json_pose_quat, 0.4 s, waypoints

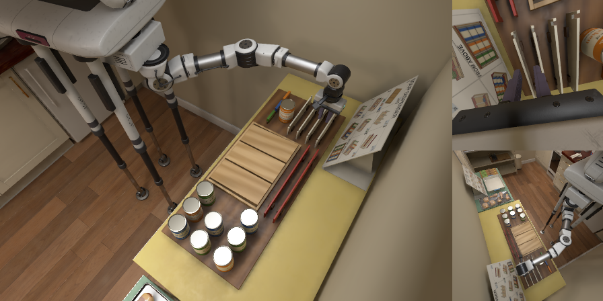R 896 167 146, -1 1 -100, -97 24 1, 22. Base. Camera 905 -682 1093, -28 48 -83, 91 42 -6
{"arm": {"position": [0.896, 0.167, 0.146], "rotation": [0.000, 0.616, -0.788, -0.004], "gripper": 0.022}, "base": [0.000, 0.000, 0.000]}

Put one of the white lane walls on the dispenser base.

{"arm": {"position": [0.906, 0.174, 0.118], "rotation": [-0.006, 0.635, -0.773, -0.003], "gripper": 0.023}}
